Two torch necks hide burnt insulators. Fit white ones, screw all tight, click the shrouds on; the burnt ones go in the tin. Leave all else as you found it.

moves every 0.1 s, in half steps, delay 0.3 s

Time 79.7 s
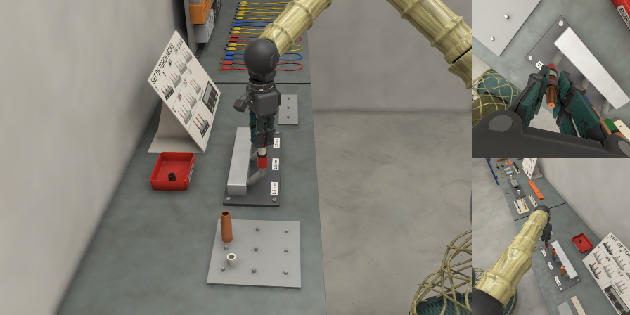C535 R505676520500600500482500598016e586582601

R501500498498612499500e514454456
R501500498500612500500
R501500498500612500500e517452444
R501500498500610500500
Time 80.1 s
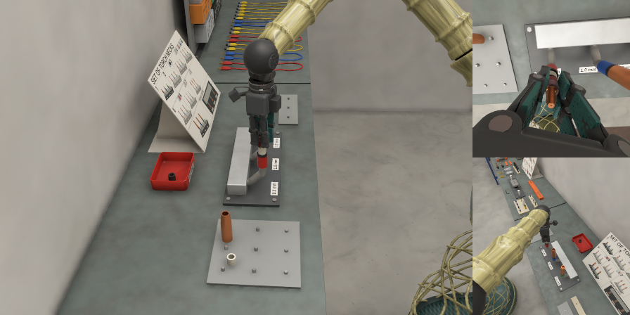C535 R505676520500600500562500579016e589571592

R501500498500610500500e517454434
R501500498500612500500
R501500498500596500500e515462436
R501500498500552500500
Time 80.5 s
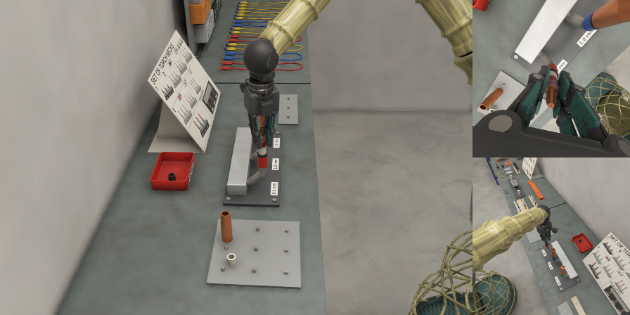C535 R505676520500600500600500508016e593561579

hold
hold
R501500498500478500512
R501500498500452500500
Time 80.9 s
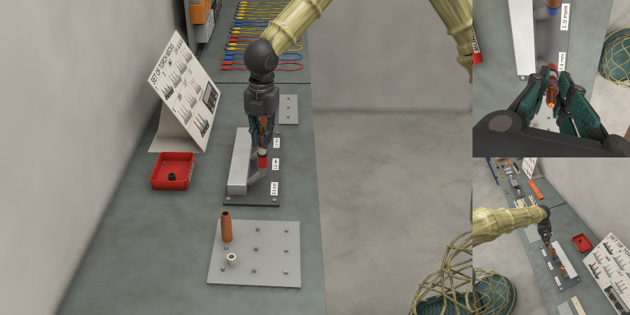C535 R505676520500600500593500464016e595556570

R501500498500422500500e487534559
R500500500500400500500
R499500502500390500500e481550572
R500500500500388500500e482554570
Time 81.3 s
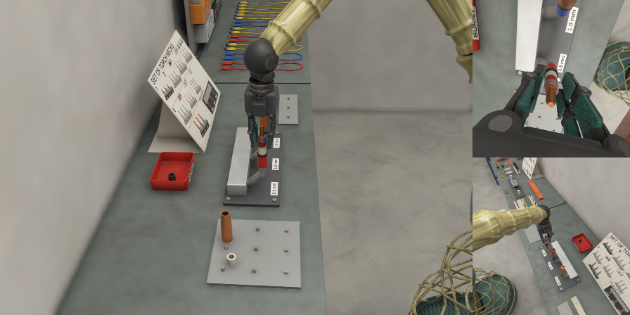C535 R505676519500600500600500496028e594560577

R501500498500388500500
R501500498500388500500e482552553
R499500498500388500500
R500502500500388500500e484552545
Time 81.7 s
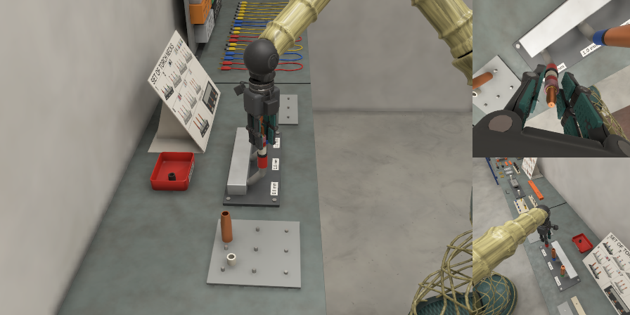C535 R505676520500600500570500571028e590570591

R500502500500388500500
R500500500500388500500e486548538
R501500498499388502500
R501500498499390502500e486544529
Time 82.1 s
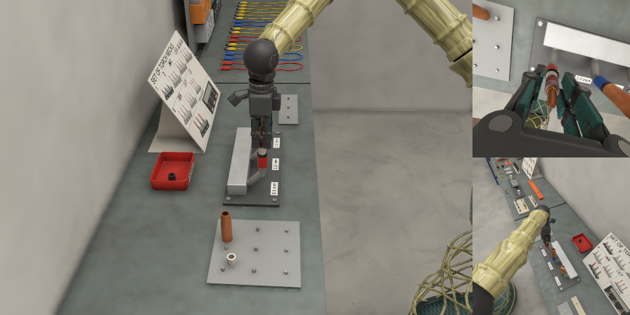C535 R505676520500600500494500600028e586581600

R501500498502390501500
R501500498502392501500e488538522
R501500498500392500500
R502500501500394500500e491538520
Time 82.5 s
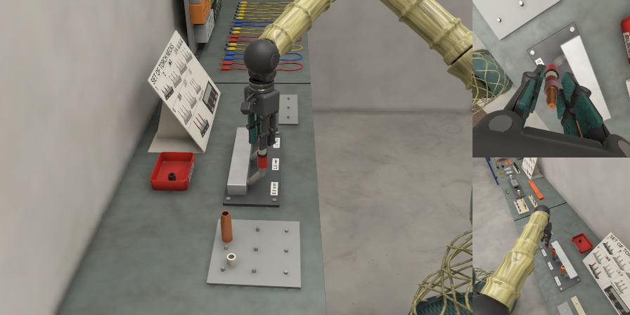C535 R505676520500600500423500563028e583590606

R500500500500394500500
R501500498502396501500e490532514
R501500498501394502500
R502500499500394500500e492532514
